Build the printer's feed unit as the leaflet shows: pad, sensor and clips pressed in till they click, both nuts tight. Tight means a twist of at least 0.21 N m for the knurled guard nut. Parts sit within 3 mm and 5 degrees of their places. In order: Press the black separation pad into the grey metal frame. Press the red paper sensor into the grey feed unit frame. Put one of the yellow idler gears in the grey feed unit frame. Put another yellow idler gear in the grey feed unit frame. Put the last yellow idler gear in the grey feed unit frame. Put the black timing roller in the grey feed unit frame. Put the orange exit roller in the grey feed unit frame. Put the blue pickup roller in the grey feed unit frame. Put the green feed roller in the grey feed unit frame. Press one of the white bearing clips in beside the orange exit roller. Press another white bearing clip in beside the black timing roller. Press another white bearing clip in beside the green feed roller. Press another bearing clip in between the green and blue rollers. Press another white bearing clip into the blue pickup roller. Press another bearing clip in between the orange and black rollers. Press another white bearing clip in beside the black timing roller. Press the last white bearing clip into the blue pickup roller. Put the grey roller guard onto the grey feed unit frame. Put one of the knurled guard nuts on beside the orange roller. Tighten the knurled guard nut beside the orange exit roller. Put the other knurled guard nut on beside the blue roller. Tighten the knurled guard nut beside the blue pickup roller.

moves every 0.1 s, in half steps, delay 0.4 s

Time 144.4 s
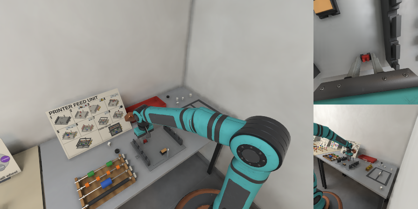C538 R478695404500600500418500443031

R575454546500538500500
R597462560500554500491
R610472569501564498500
R617478571501568498500
R617484574501568498500
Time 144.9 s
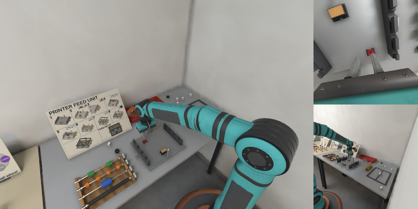C538 R483686407499600500413499450031

R617486574501570498500
R617490574501570498500
R618492572500568497500
R618494572500568497500
R618496572501568496500
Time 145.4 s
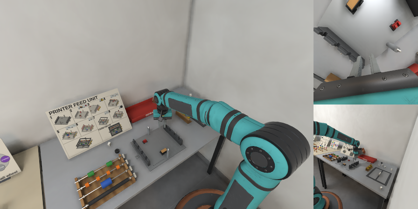C538 R509681423499600500400499500022

R618500572502570497500
R617504571502568497500
R608508565501562498500
R593512556500552497500
R564522538500532497500
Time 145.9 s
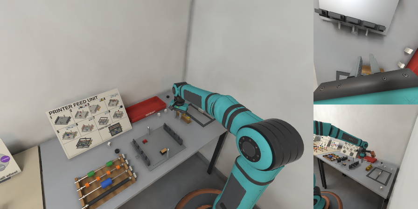C538 R536680440499600499415499553022

R535530520
R514522508
R504510501
R501500498
hold
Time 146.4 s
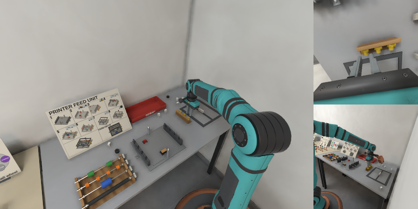C538 R556683453499600499444500583022

hold
R500512497
R497528498
R497538498
R498536499
R501524498
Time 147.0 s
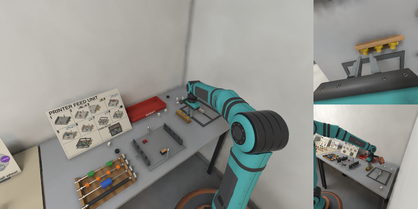C538 R557686454500600500444500583022

hold
R500502497
hold
R500498497502500501478
hold
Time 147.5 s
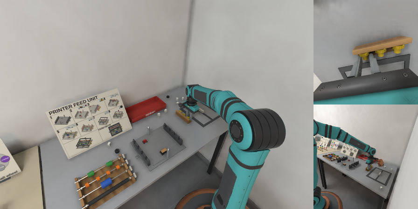C538 R557693454500600499444500583022

hold
hold
hold
hold
hold
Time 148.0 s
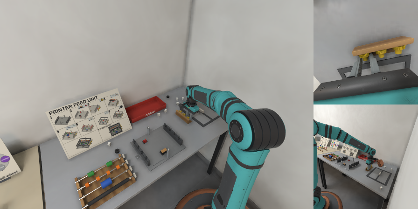C538 R557694454500600500444500583022

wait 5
R500496497
hold
hold
R514496505
R525498513
R529498518
R524494515
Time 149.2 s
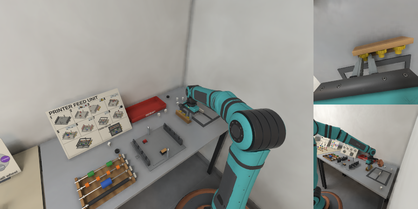C538 R557694454500600500444500583014

R513478507
R501462496
R476446478
R450442460
R423454440
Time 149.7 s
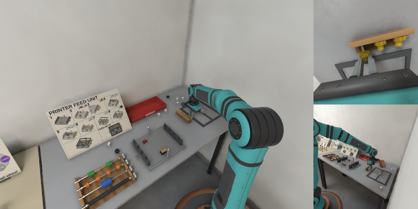C538 R562693457499600500444500583014

R406472428
R398494420
R399510421
R407530427
R419542438
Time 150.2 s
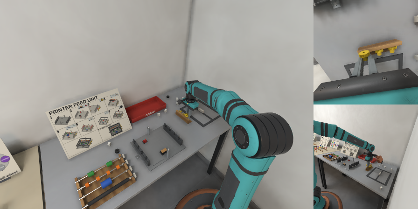C538 R552683450500600501444500583014

R445548456
R470546476
R490530490
hold
hold
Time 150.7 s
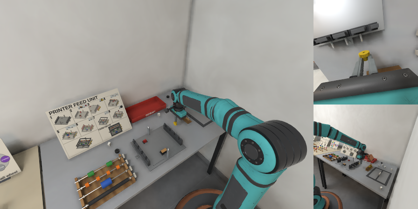C538 R530688433500600501444500583014

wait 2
R498498496
R493498493
R490498490
R489498492
R489498492
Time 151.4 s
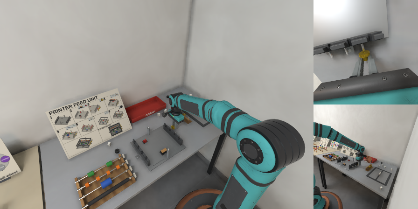C538 R528693432500600500444500583014

R488496489
R488496489
R490498490
R490498490
R490498490
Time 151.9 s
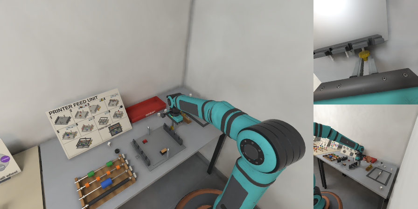C538 R526694430500600500444500583014

hold
R496496495
hold
hold
R501498498500500500510
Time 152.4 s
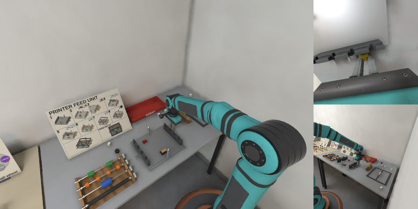C538 R523694429500600500444500583014

hold
R501496498
hold
hold
R500498497
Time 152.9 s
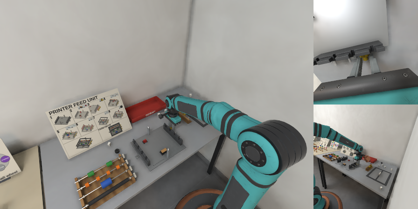C538 R523694428500600500444500583024

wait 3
R501472498
R503448502
R518438520
R536448543
R559462572
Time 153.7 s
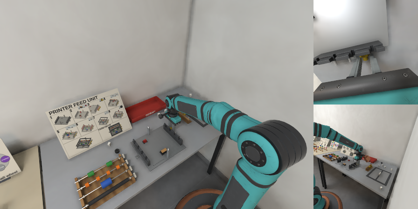C538 R523693428500600500444500583024

R575470591500500500497
R585478605
R588488607501500498500
R582498598
R571508583
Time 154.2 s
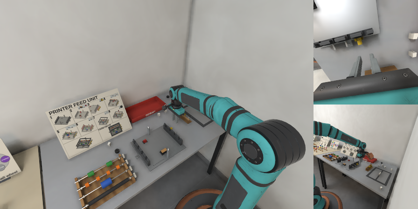C538 R529683435499600500444500583024

R548522556
R527532531
R509524511
R502510501
hold
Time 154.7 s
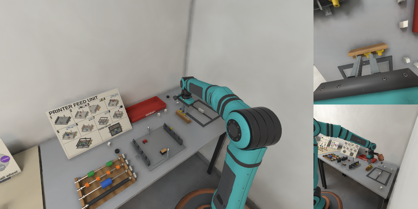C538 R549681460499600500444500583021

hold
hold
R501512498
R501528498
R502538497
R501536496
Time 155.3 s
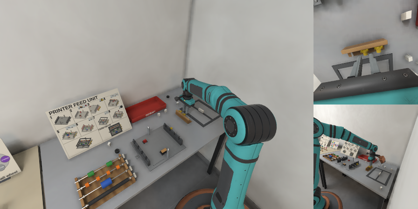C538 R551686463500600500444500583021

R500524497
hold
R501502498
hold
R500498497500498500479
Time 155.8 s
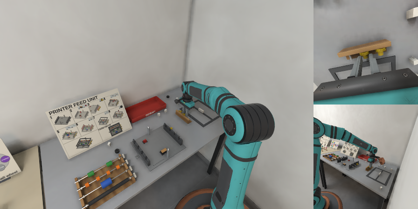C538 R551692463500600500444500583021

hold
hold
hold
hold
hold
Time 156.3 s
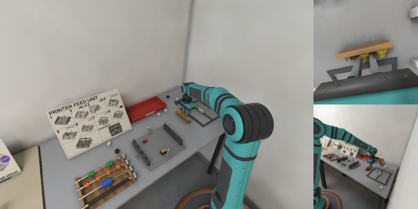C538 R551694463500600500443500582018

R514496508
R526496516
R530498516
R523494512
R513478502
R503458490
R484444457
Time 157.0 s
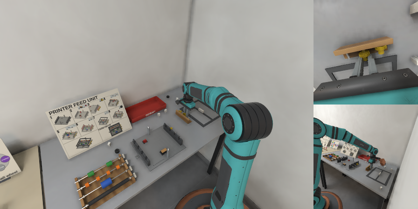C538 R554694465500600500443500582014

R467442425
R451456396
R443474381
R437494374
R437510374
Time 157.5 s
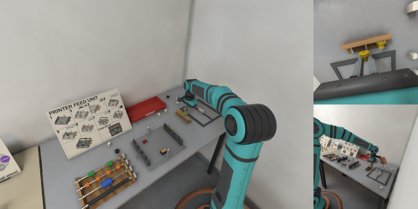C538 R554687462500600500443500582014

R442528385
R450542398
R464548430
R480546459
R492532484
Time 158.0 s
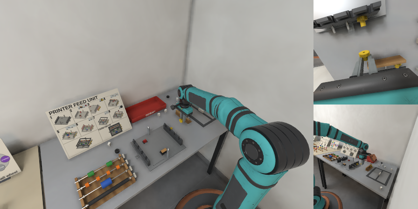C538 R541684435500600501443500582014

R499514494
hold
hold
hold
R498498496
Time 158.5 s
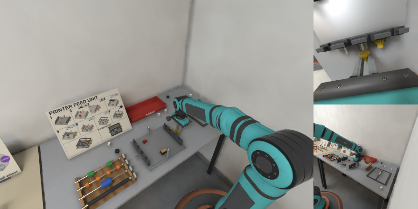C538 R534693423500600500443500582014

R495498494
R491498491
R490498490
R489498492
R489498492
R490498490
R490498490
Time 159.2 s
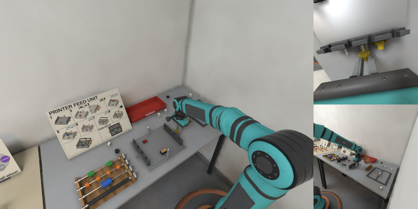C538 R534693422500600500443500582014

R490498490
R490498490
R491498491
hold
hold
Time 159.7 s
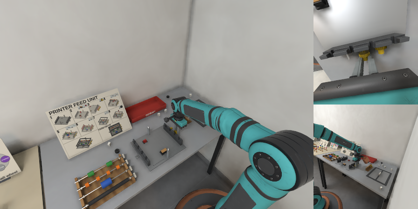C538 R531694420500600500443500582014

hold
R501498498500500500510
hold
hold
hold
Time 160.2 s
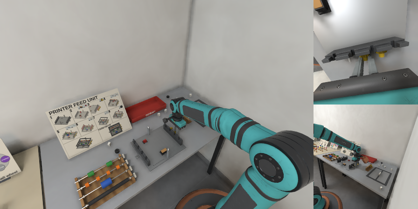C538 R529694419500600500443500582014

R500496497
hold
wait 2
R501474498
R502450504
R508440523
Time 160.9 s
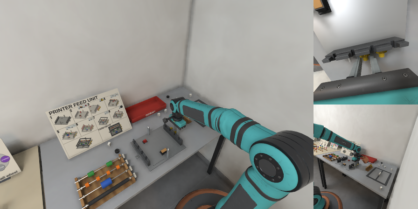C538 R529693419500600500443500582024

R516450550
R526464585
R534472610500500500506
R537480624
R539486628
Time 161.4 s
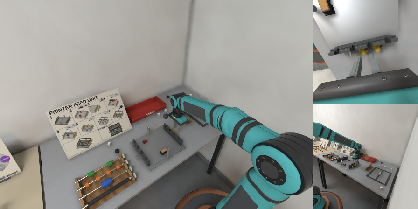C538 R530686422500600500443500582024

R539490628501502498500
R538496626
R535502613
R529510597
R521522564
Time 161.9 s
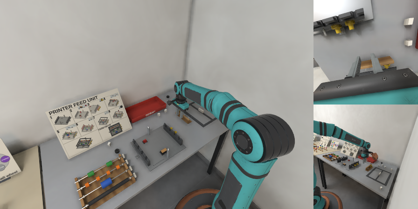C538 R537681445500600500443500582030

R510530534
R503522510
R502508501
hold
hold
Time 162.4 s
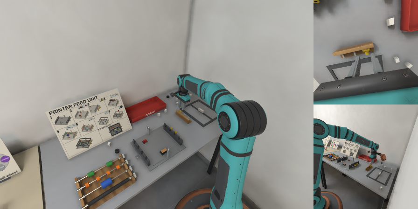C538 R544683471500600499443501582030

hold
R500514497
R500528497
R500538497
R500534497
R500524497
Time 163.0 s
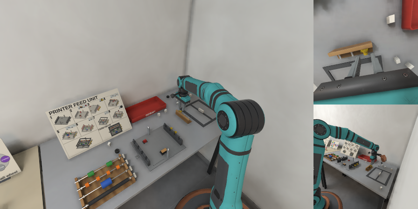C538 R545686472500600500444500583030

hold
hold
hold
R501498498500498500470
hold
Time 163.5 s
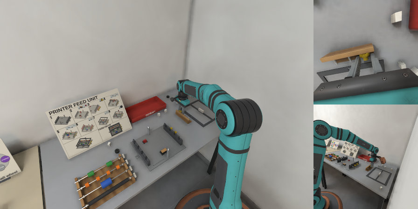C538 R545694472500600500443500583030

hold
hold
hold
hold
R513496507
R524496515
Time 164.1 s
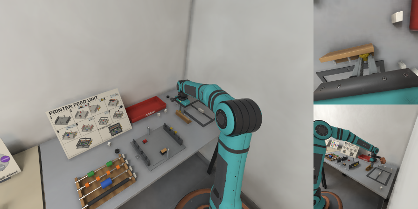C538 R545694472500600500443500582014

R529498518
R523494512
R514478500
R508460486
R499448453
R492444415
R485454384
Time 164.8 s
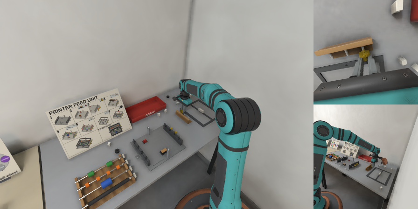C538 R549694475500600500443500582014

R481468368
R480486363
R480498363
R478508362
R477516363
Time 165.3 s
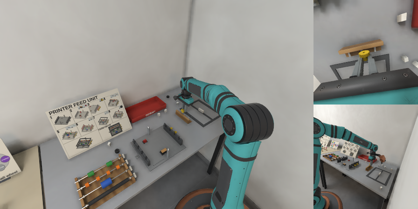C538 R549684462500600500443500582014

R480528370
R482538384
R486546419
R493544455
R498530482
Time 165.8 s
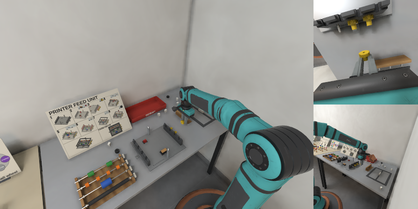C538 R543684431501600501443500582014

hold
hold
hold
hold
R497498498
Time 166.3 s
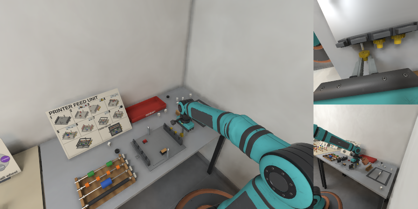C538 R541693414500600500443500582014

R493498495
R491498491
R490498490
R490498490
R490500490
R490498490
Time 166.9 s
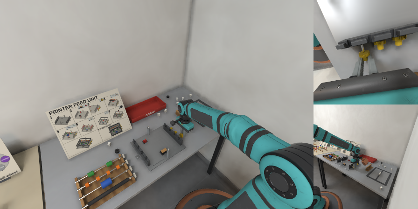C538 R540694413500600500443500582014

R490498490
R489498492
R489498492
R491498491
hold
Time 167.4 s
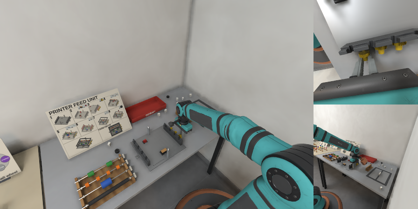C538 R537694411500600500443500582014

hold
hold
hold
hold
hold
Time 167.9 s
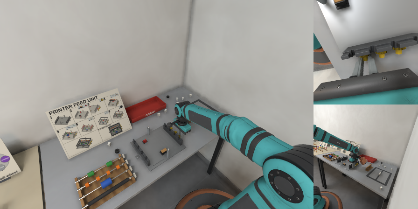C538 R535694410500600500443500582014

hold
R500500500502502501510
hold
R501498498500500500500
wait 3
R501472498
R500444497
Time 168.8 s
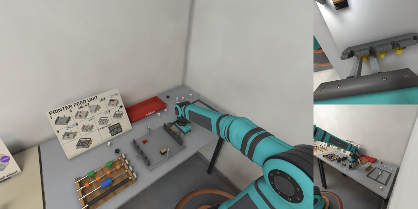C538 R535694410500600500443500582024

R491410491
R480394480
R456390459
R431398438
R409422421
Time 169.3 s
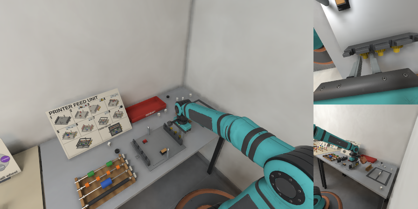C538 R535690410500600500443500582024

R397446410
R390470402
R387484400499500502500
R386498399
R386508399
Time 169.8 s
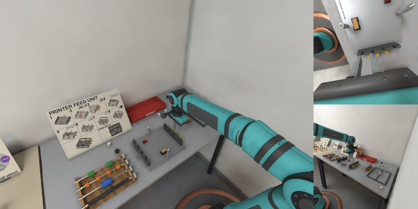C538 R524667400501600501443500582024

R386516399
R386520399
R386526399
R387530400
R387534400
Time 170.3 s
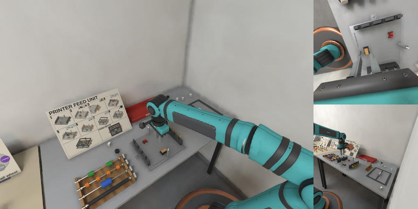C538 R498663378501600501443500582024

R389538401
R389542401
R392546403
R396550408
R407552417
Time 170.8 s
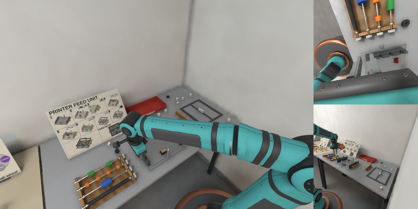C538 R471669355501600501443500582024

R431552438
R459548461
R483532483
hold
hold
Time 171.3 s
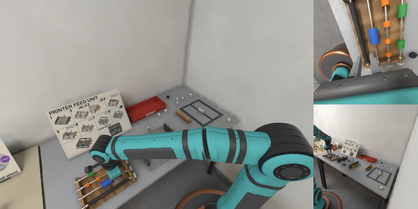C538 R447680334501600501443500582024

hold
hold
hold
hold
R503498502
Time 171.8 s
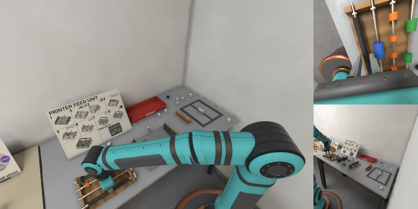C538 R441687329501600500443500582024

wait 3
R502512497
R503526495
R502534497
R501530498
R501520498
